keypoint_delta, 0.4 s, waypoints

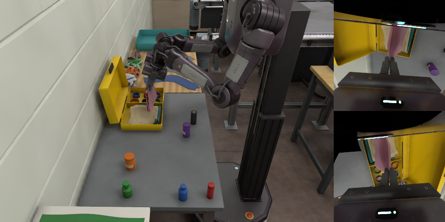R -96 673 1233, -34 94 1, -94 -34 4, 3. L -100 675 1128, -35 94 1, 94 35 -3, 4. Base. Camera 905, -1 59 81, 100 2 0

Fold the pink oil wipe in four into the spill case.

R500500498496498502504501501 L500500499495498500504501500 B500500494
